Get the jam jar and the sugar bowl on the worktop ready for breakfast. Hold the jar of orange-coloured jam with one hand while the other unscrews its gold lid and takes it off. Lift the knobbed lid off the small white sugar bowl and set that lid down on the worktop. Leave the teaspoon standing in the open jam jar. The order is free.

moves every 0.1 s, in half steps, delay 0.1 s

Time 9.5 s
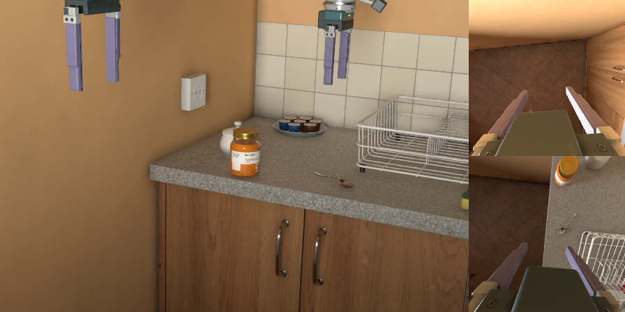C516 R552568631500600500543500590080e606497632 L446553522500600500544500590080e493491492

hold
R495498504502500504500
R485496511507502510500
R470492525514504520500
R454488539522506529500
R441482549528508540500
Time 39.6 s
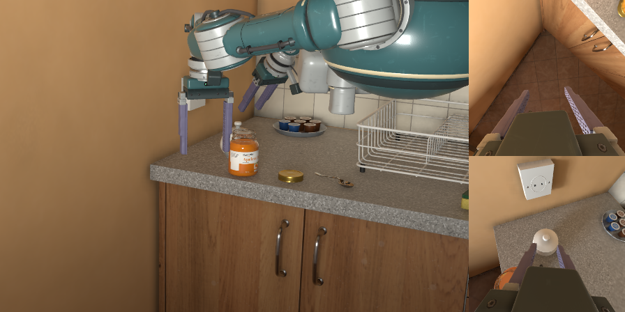C516 R508598695462578549580501561042e581554643 L485598592500600500595500531074e495537537

R495514509
R497506504
hold
hold
R497508504
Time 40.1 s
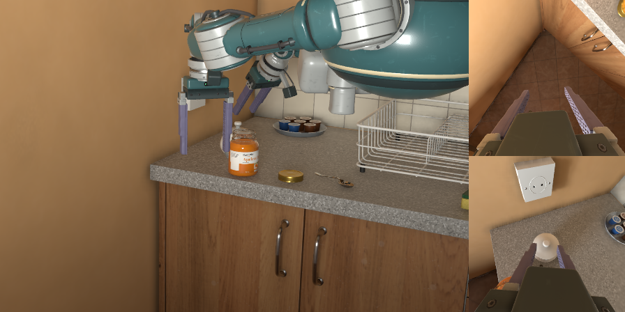C516 R505601698462578550580500560042e576555642 L485598592500600500595500531074e495537537

R493516508
R489530514
R485536516503500501500
R488538517
R488532517
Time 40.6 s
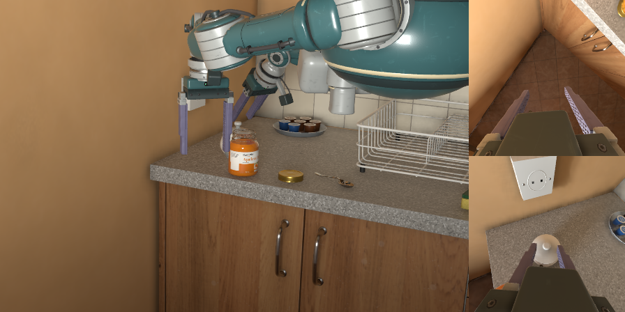C516 R503606701462577551580500560042e573555641 L486598592500600500595500531074e495537537

R491522513
R494514507
R497506504
hold
hold
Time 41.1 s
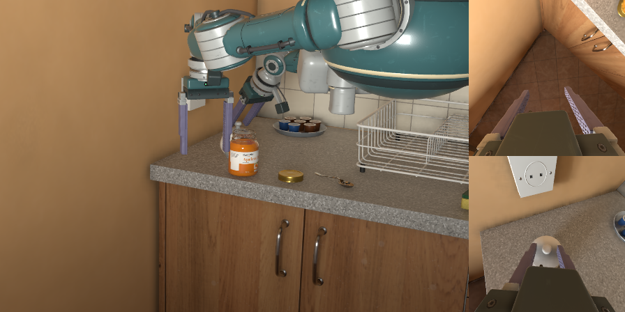C516 R501611703462577551580500560042e567555639 L486598592500600500595500531074e495537537

R500500500500500500474
hold
hold
hold
hold
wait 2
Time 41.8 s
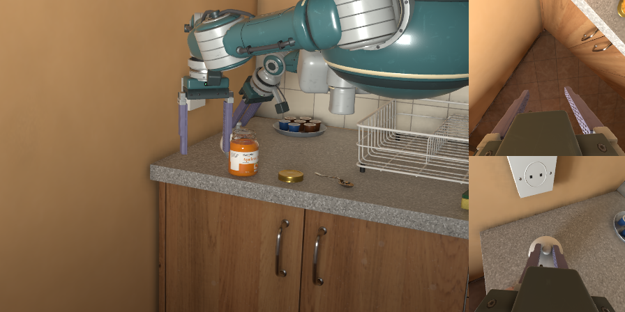C516 R501611703462577551580500560020e567555639 L485598592500600500595500531074e495537537

R500500500500500500494
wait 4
R500492500
R504482498
R517472494
R536470488
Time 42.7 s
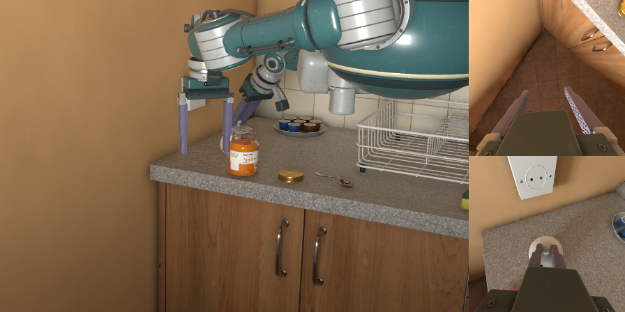C516 R501609703462577551580500560019e568555640 L485598592500600500595500531074e495537537

R566482476
R588496466
R599516461
R591534464
R567558473
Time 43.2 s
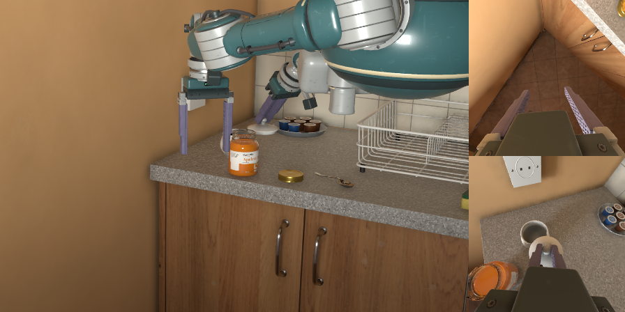C516 R519607696462577551580499560019e589556642 L486598592501600500595499531074e495537537

R543576482
R520580491
R511570495
R504546498 L500500500
R502524499500500500523
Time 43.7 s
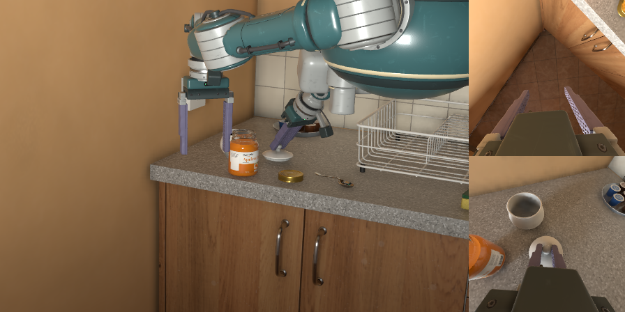C516 R527623693462577551580500560019e596559638 L486598592500600500595500531074e495537537

R500508500
hold
hold
hold
hold
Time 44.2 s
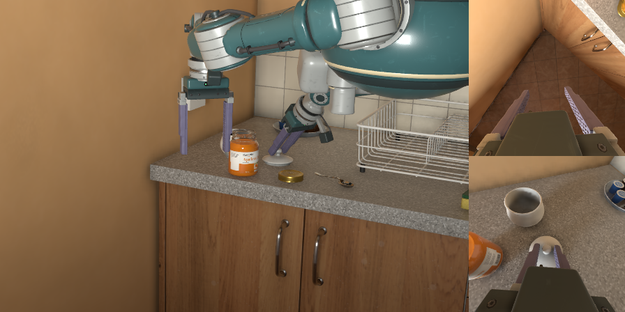C516 R527625693462577551580500560029e595561637 L486598592500600500595500531074e495537537

hold
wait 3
R503488496
R507474492e520480510
R513446485
R519428478497500499486
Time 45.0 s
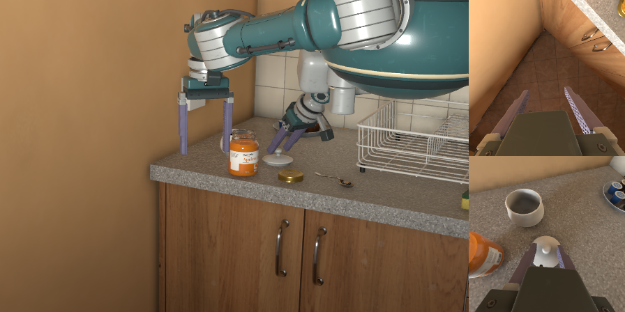C516 R527624693462577551580500560042e597560637 L485598592500600500595500531074e495537537

R530430466492502497500
R546456452485506492500
R565502436475510485500
R580540425469512481500
R582564424468514479500
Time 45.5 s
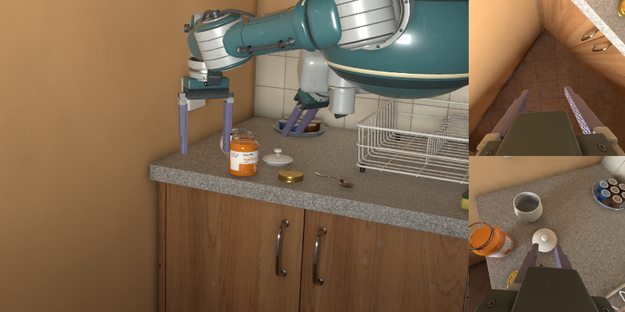C516 R536612684467583546582501557029e607548641 L486598592500600500595499531074e495537537

R571566434474512481500
R547552454481510487500
R528536474489504492500
R511518490
hold
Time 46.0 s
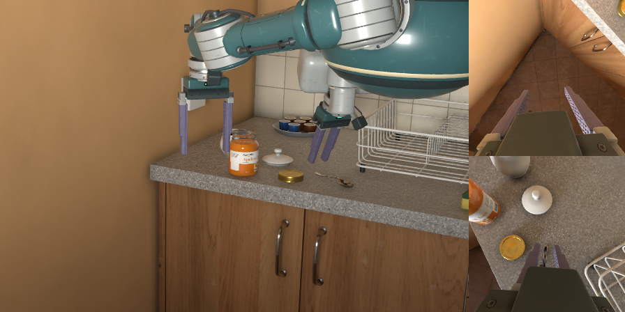C516 R550624671481593531586500550028e612548639 L486598592500600500595500531074e495537537

hold
R499508498
R499518498
R500526496498500501500
R501528497
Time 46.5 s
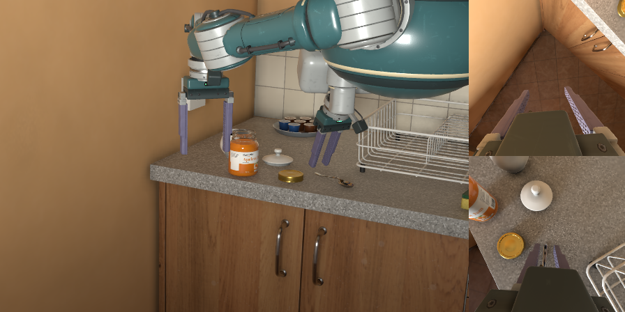C516 R551627670482593531586500551028e611549639 L486598592500600500595500531074e495537537

R499524498
R500516500
R500508500
hold
hold
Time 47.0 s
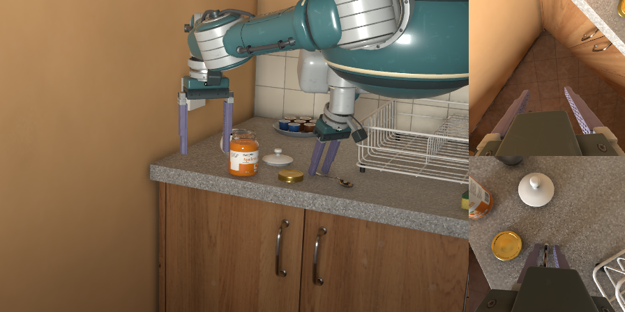C516 R551631670481593531586501551028e610552637 L486598592500600500595500531074e495537537

R500502500500500500472
hold
hold
hold
hold
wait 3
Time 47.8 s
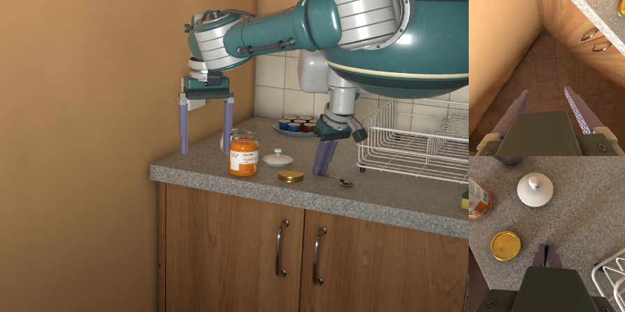C516 R551631670482593531586500551008e610552637 L486598592500600500595499531074e495537537

hold
hold
R496492497
R490480498
R477454502508502503500
R461430507518504505500
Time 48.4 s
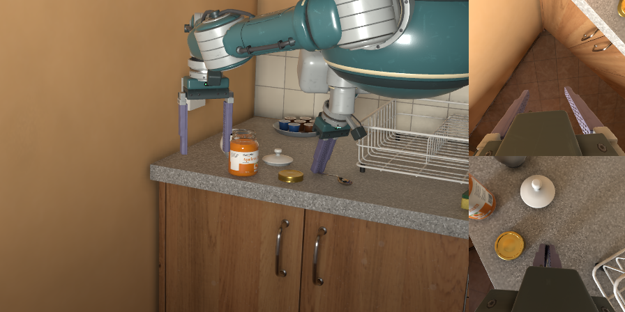C516 R550629670481593531586500551008e610552637 L486598592500600500595500531074e495537537

R445408510531508510500
R435396513542510514500
R429388513550510518500
R429386513556510520500
R432388514557510522500
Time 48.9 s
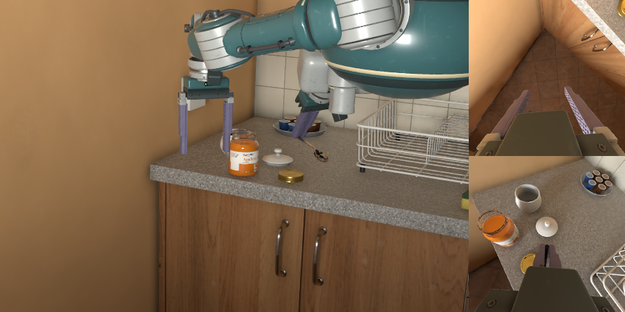C516 R536606672476578558590495544008e607554638 L486598592500600500595500531074e495537537

R431390512557512524500
R431400512557510524500e432542483
R430412511557510522500e430538482
R431422508557508522500
R432430505557508524500
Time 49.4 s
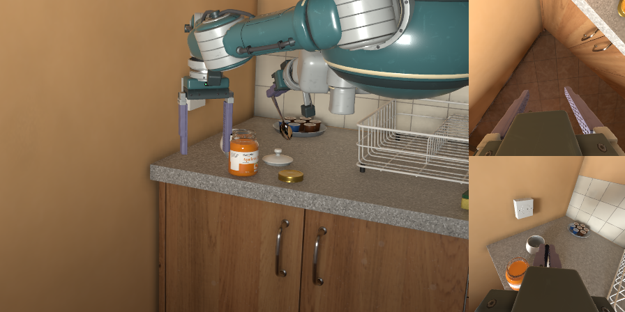C516 R520582675471539588594495533008e593564634 L486598592500600500595500531074e495537537

R435434504557506524500
R439442502554504521500
R449460499546504518500
R462484498538502515500
R479504499524500509500
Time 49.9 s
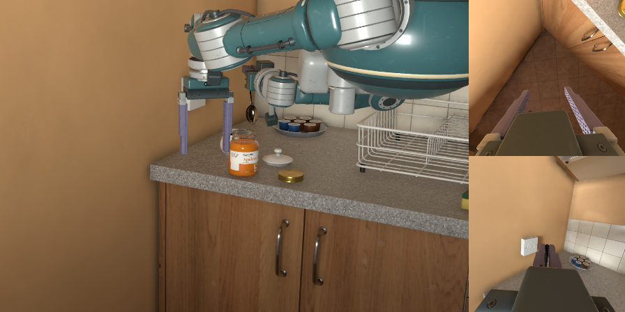C516 R506569675473494596596499527008e578570627 L485598592500600500595500531074e495537537

R491514500513500505500
hold
hold
hold
hold
